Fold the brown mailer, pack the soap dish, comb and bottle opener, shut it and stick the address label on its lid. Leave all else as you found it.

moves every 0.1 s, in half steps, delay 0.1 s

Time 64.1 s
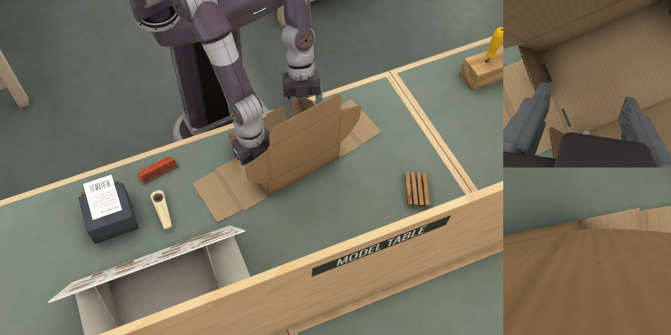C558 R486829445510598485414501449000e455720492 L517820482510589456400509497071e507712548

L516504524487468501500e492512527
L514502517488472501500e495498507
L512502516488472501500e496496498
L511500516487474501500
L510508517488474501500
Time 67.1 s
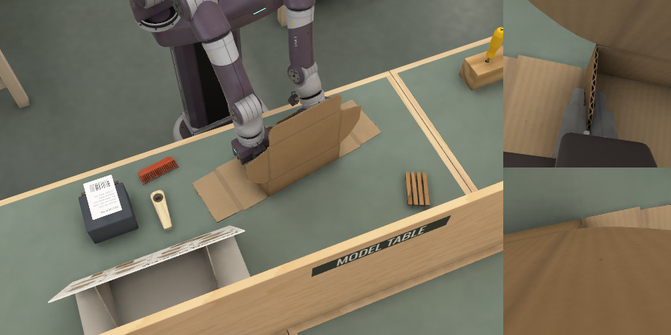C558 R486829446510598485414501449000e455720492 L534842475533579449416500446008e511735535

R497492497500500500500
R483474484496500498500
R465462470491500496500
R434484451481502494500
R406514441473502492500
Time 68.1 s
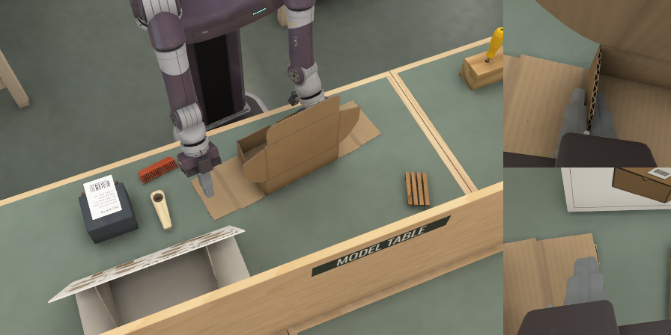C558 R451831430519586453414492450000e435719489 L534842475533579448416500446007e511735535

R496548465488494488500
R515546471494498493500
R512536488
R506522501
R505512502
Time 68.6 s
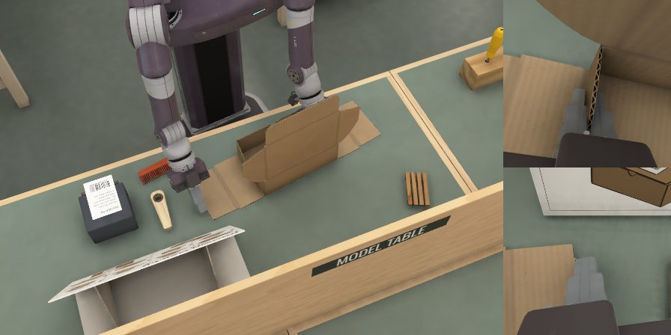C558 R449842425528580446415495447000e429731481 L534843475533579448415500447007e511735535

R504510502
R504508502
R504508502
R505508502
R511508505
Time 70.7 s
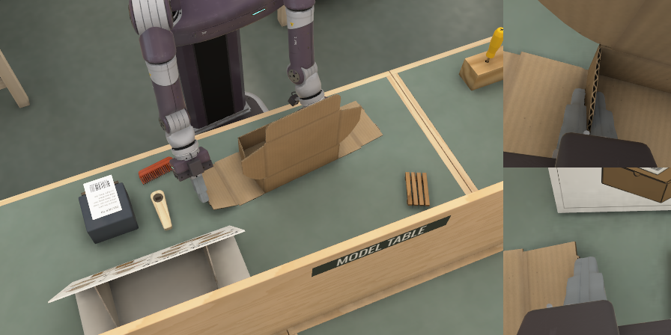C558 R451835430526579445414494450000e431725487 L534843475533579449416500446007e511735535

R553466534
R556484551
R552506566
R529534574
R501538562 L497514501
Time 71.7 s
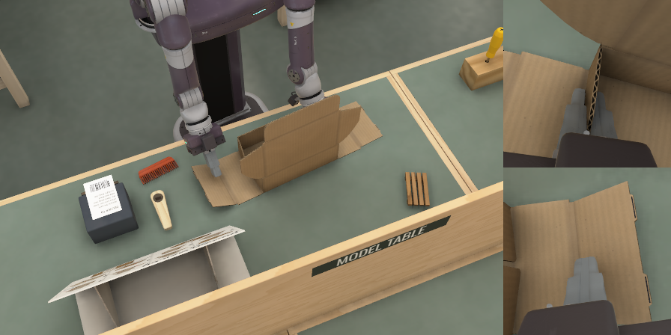C558 R457839450527580446414495450000e437726495 L534843475533579448416500446007e511735535

R499518502
R507508505
R511504509
R515504511
R516502509
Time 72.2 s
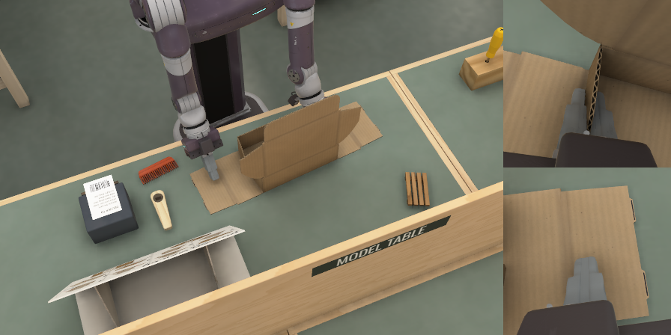C558 R456843450526579445413494450000e437729493 L534843475533579448416500446007e511735535

R512494507
R507482503
R507472503
R509468504
R513464506
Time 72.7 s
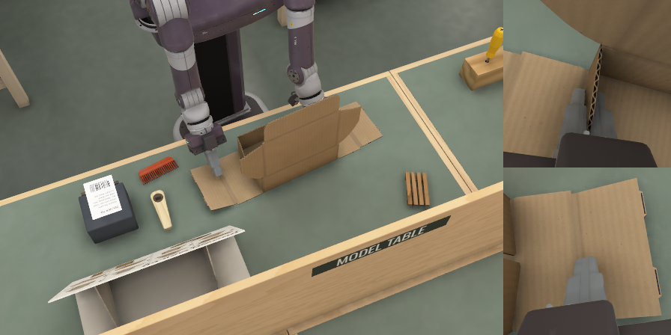C558 R458840452526580446414495450000e439726496 L534843475533579448416500446007e511735535

R518464508502500496500
R521470507509500484500
R524476506518500469500
R527482508525500458500
R533486510529500454500
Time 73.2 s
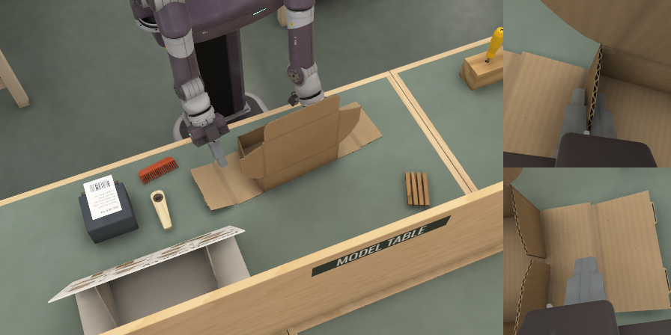C558 R463831454535579450414507450000e437719498 L534843475533579448416500446007e511735535

R540492513530498452500
R543494512528498451500
R523492493525500458500
R501490468522500466500
R492488453516500472500
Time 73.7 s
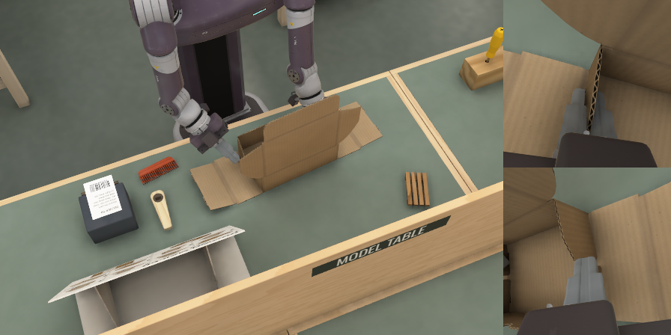C558 R471829455566568468426552457000e431722487 L534843475533579448415500447007e511735535

R494486449512500477500
R498482449511500481500
R503482453509500484500
R502488470507500490500
R500496489502500496500
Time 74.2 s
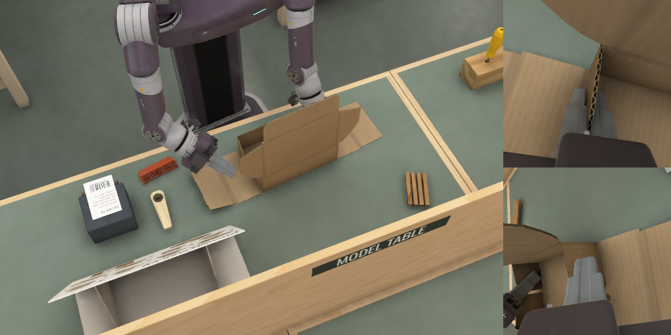C558 R470825442579557476439570465000e423727478 L534843475533579448415500447007e511735535

hold
hold
hold
hold
R501500503
hold
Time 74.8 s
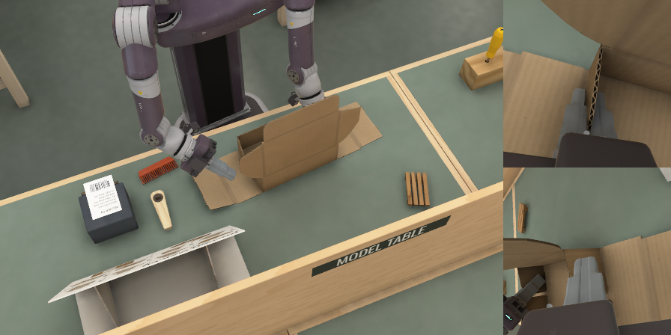C558 R470825441580556477440572465000e423728477 L534843475533579448415500447007e511735535

hold
hold
R472496503491502516500
R444494504481504533500
R436498501473504547500
R439506495468504558500
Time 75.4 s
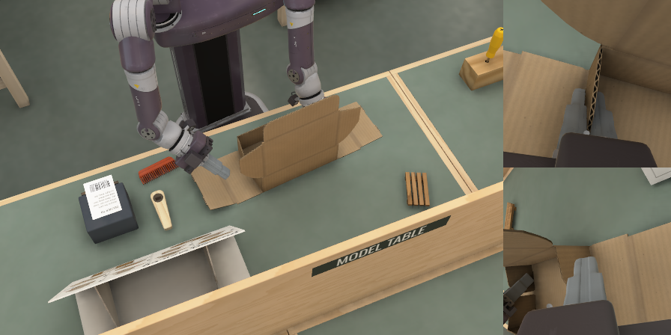C558 R464824442573562472432562462000e422723480 L534843475533579448415500447007e511735535

R440510491466506562500
R439514489469506561500
R443526480476504550500
R450538469481502540500
R463544471488500527500
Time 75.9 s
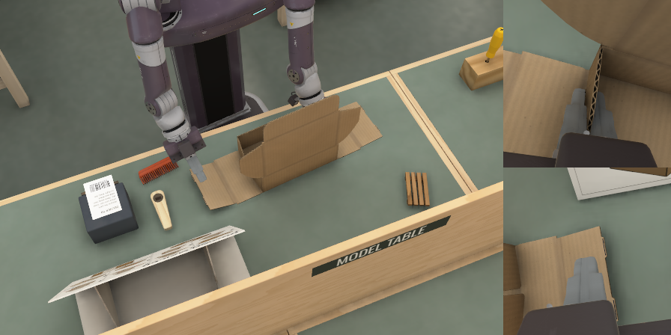C558 R448827439535579450411510455000e426718493 L534843475533579448415500447007e511735535

R477544479493500516500
R490544489496500509500
R500540496
R506524501
R509510504
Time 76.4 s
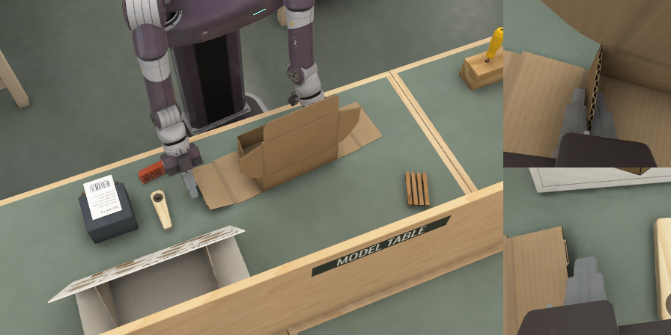C558 R443839434524580445411495454000e426729491 L534843475533579448415500447007e511735535

R509502504
R509502504
R509500504
R511500505
R512500507
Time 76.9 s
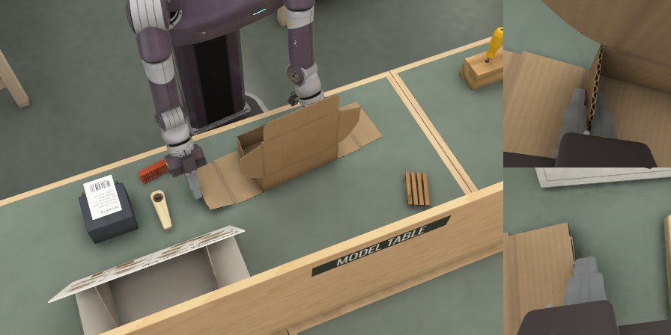C558 R445841435524580445411495455000e428730491 L534843475533579448415500447007e511735535

R512500507
R510500507500500500500
hold
hold
R510492507
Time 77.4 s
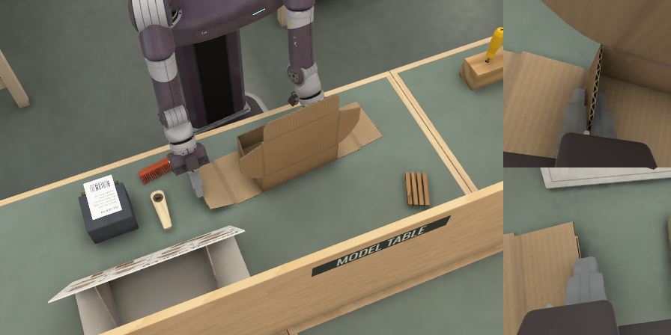C558 R446840435523579444411494455000e429730493 L534843475533579448415500447007e511735535

R514480508
R521472511
R529468515
R539466521
R550466526
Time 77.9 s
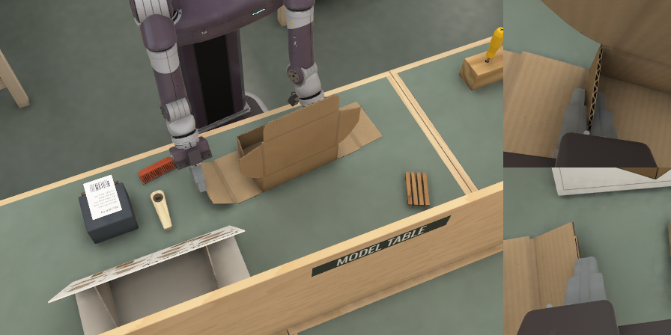C558 R449834437523579444411494455000e431724496 L534843475533579448415500447007e511735535

R558476536
R561488546
R540510559
R513532565e522510505
R480546555e508524486
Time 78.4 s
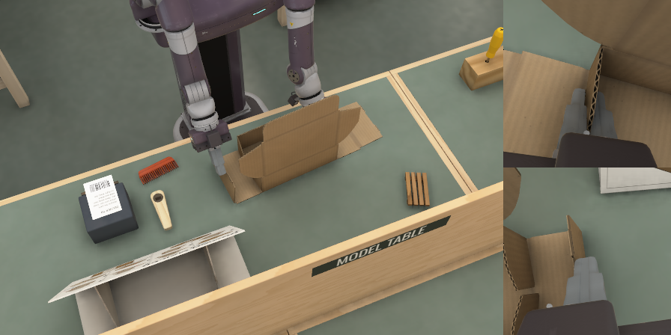C558 R462829447523580444411494455000e438719503 L534843475533579448415500447007e511735535

R459552534e494532473
R457552514e485538469
R468544503e488536468
R485530500e498528475
R499518502e507516484
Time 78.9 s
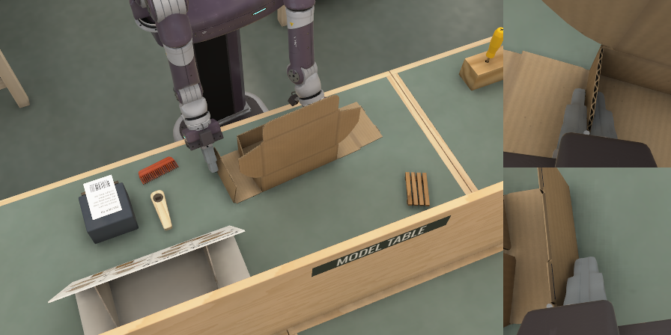C558 R454841455523580444411495455000e437727498 L534843475532579448415500447007e511735535

R508508506
R514502508
R516500507
R516500507
R516490507
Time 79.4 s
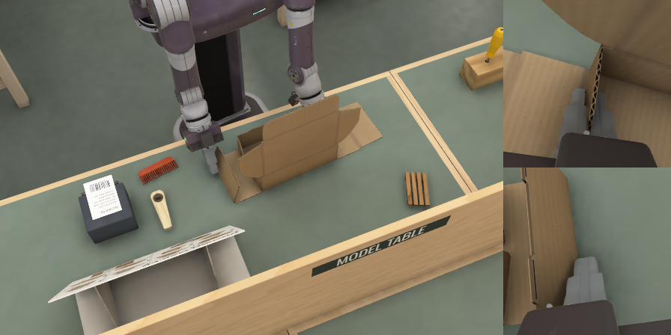C558 R455844456523580444411494456000e439729496 L534843475532579448415500447007e511735535

R515480505
R518470504
R521464503
R526460505
R530460507501498494500
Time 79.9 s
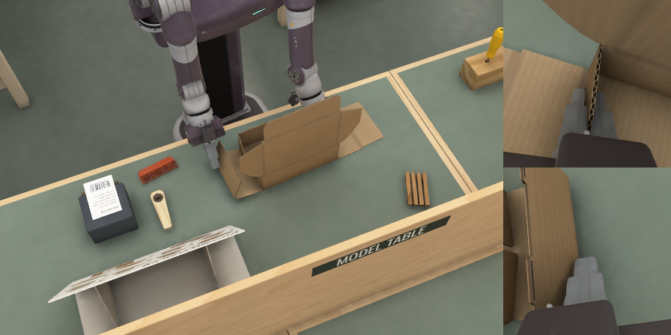C558 R456839457522580444411493456000e440724499 L534843475533580449416500446007e511735534

R534466506509498480500
R537476505516498463500
R540484504522498455500
R545492507524498450500
R551496509527500448500
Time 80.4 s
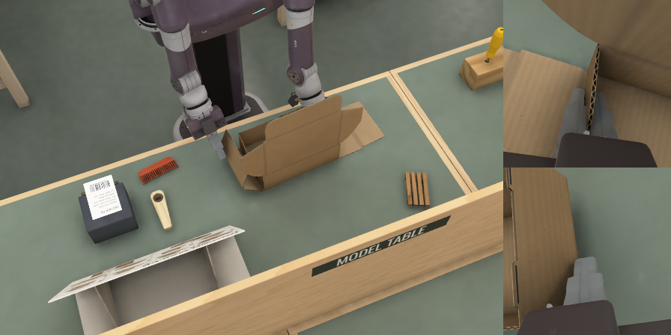C558 R463830459538579452412516456000e436717500 L534843475534579449416500445007e511735534

R547492507527500448500
R525490489522498455500
R498488464516498463500
R489486451512500473500
R492484448512500477500
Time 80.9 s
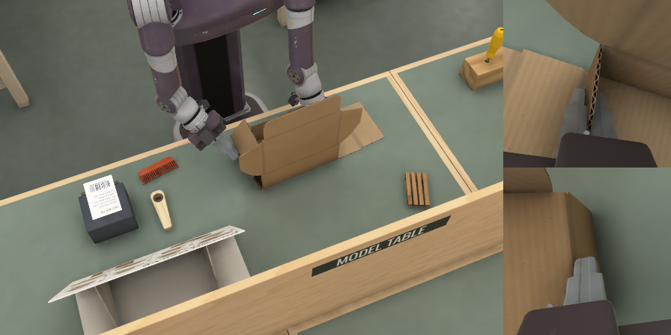C558 R470829457568565467427558463000e429723488 L534843475533579448416500446007e511735535

R496482448511500481500
R499482452507500484500
R502488470505500489500
R501496487
hold
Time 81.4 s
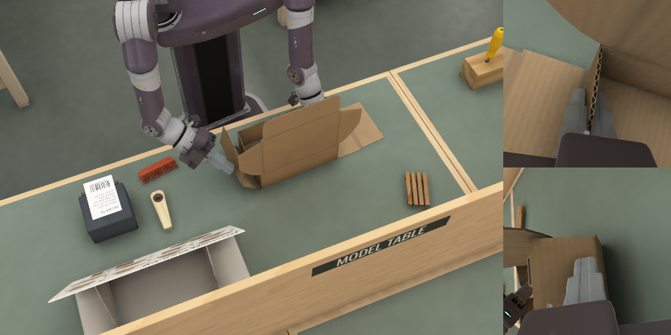C558 R469825445578556473438572468000e422727480 L534843475533579448416500446007e511735535

hold
R502500501499500502540
hold
hold
hold
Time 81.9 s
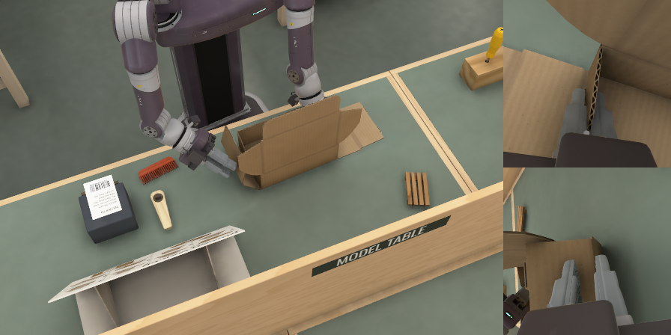C558 R469825445578556473438572468034e423727480 L534843475533579448416500446007e511735535

R501500503
R506508511500504500500
R512516518500506500500
R512520523500506500500
R514518523499504502500
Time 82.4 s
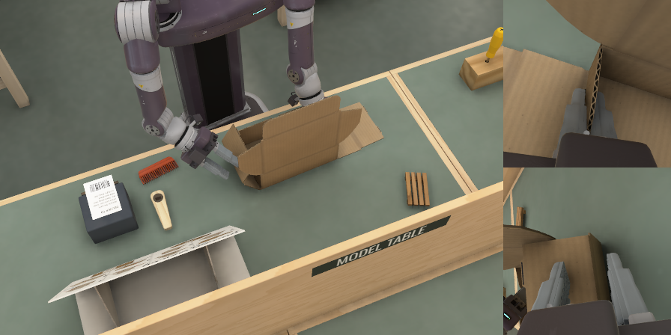C558 R470826447578556471437572470040e424728481 L534843475533579448416500446007e511735535

R526508525495502511500
R540496524490500522500
R547490523487500529500
R548492521485500530500
R540502518485500529500
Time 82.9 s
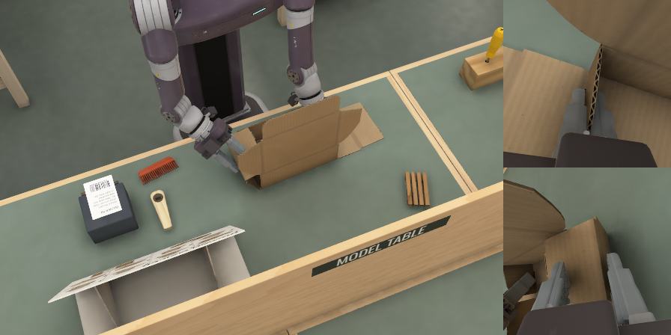C558 R477827452569563465428561467040e434724487 L534843475533579448416500446007e511735534

R532510516486500531500
R520516509485500535500
R511518505484500537500
R505520502483500538500
R505522502483500538500
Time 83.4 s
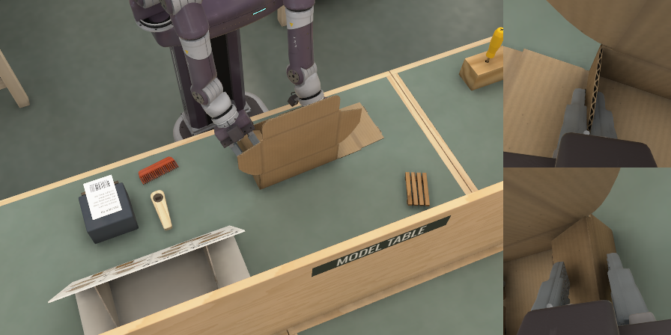C558 R484830456548575455414532461040e447720498 L534843475533579448416500446007e511735534

R500526500484500537500
R493528497485500535500
R486534492486500531500
R484534491489500526500
R489522495494500515500
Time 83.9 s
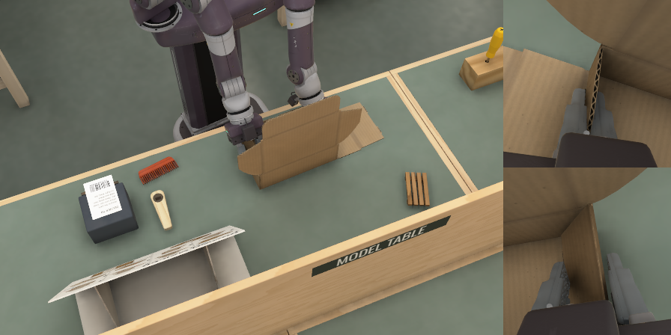C558 R484837455523580444409497458040e458724502 L534843475533579448416500446007e511735534

hold
hold
hold
hold
R493498497500500500460
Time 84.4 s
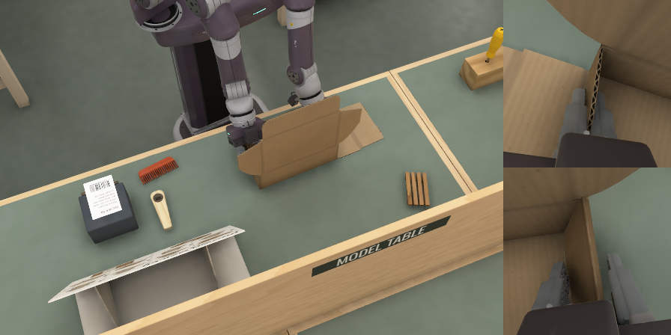C558 R483839455518580442410491458040e460727502 L534843475533579448416500446007e511735534

R491496496
L501514503498502499500
R499498497
hold
R501500498496502505500
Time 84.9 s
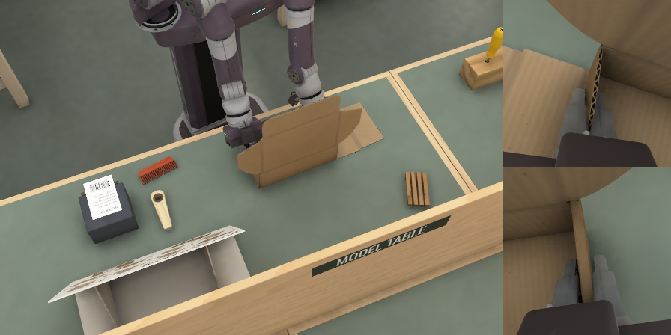C558 R482839455520580443409493458015e458726501 L534843475532579448415500447007e511735535

hold
hold
hold
hold
hold
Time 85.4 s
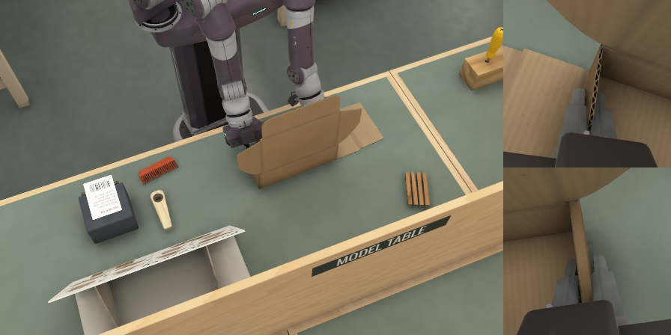C558 R481839455520580443409493459014e458726501 L534843475533579448415500447007e511735535

hold
hold
hold
R499500497498500505506
R497504497
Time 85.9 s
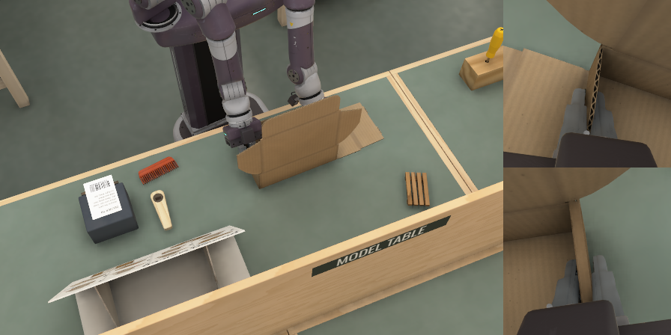C558 R481839455519580443409493459014e459726501 L534843475533579448415500447007e511735535

R497508497
R497512497
R497518497
R497524497499500502506
R497526497
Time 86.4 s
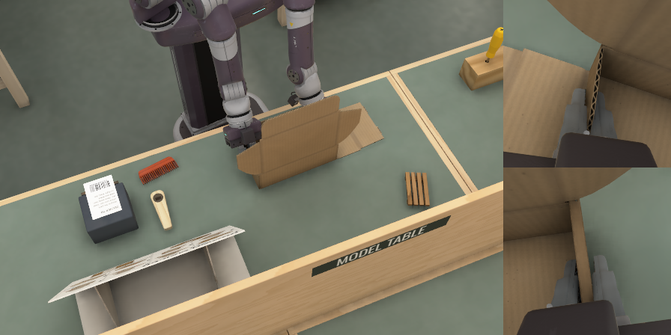C558 R481839454519580442409492459016e459727501 L534843475533579448415500447007e511735534

R497528497
R497530497497500503500
R497530497
R498528495495498502506
hold
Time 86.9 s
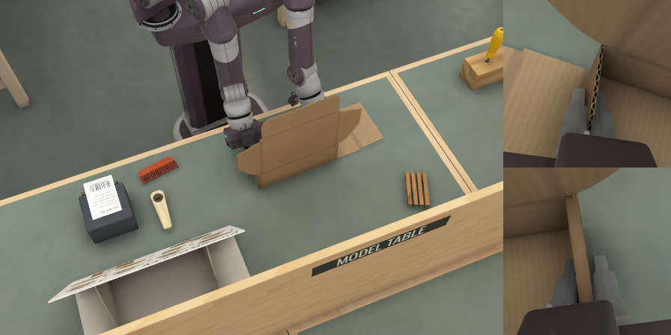C558 R481841455518581444409492460016e459728500 L534843475533579448415500447007e511735534

hold
hold
R498524495494498499510 L501506503498502499516
R498524495494498499504 L500492504
L494454513
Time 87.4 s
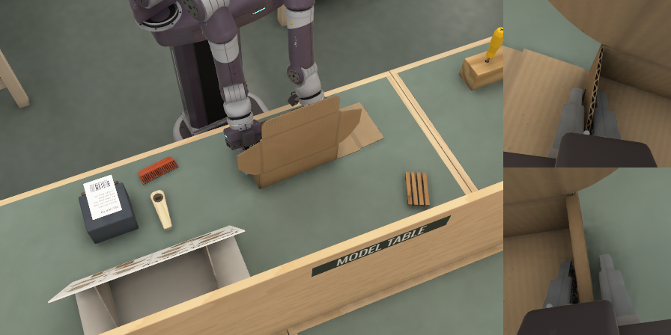C558 R481841455517581444409491459026e459728500 L534843475532579448415500447022e511735534

L492414523
R501520494493500495500 L504398530
R502516496495500491500 L520412544504500500500
R504514495496500489500 L527478577531500505500
R503512497496500489500 L523542613556500511500
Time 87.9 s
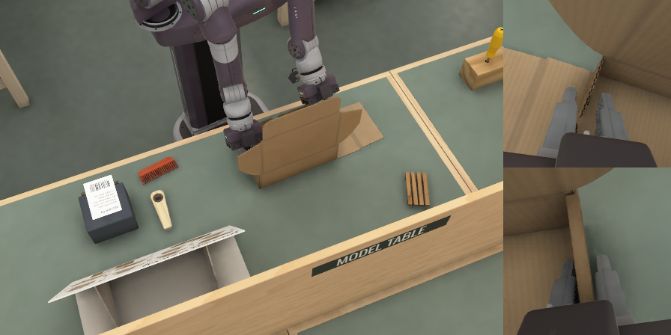C558 R481841455519582446409493458020e459728500 L535824483532579448415500448023e510718546

R503510497496500489500 L512566632566500518500
R503508497496500489500 L503558637567502521500
L494540624558502521500
L487522604546500520500
L484512591539500521500
